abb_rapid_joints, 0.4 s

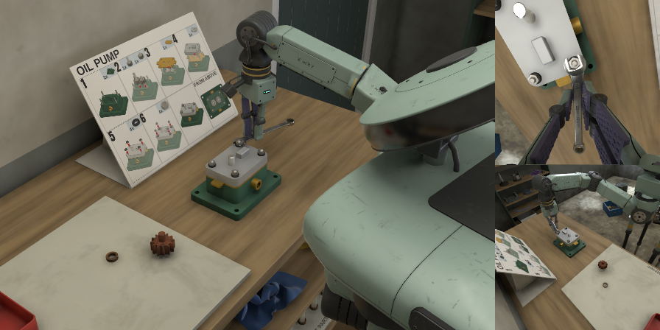R joints 68 111 -78 82 -70 104 -63, 723 -218 109, 0 0 -100, 99 -15 1, 14. Torso joints 581. Base. Camera -154 598 848, 61 -55 -57, -67 -75 1
MoveAbsJ [68.0,111.3,-78.2,81.8,-70.2,103.8,-62.7], vmax, fine, tool0;
g_MoveTo 14.4;
Set_torso [580.5];
Set_base [0.0,0.0,0.0];

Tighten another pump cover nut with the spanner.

MoveAbsJ [67.6,111.0,-78.4,79.7,-70.7,104.3,-66.2], vmax, fine, tool0;
g_MoveTo 0.0;
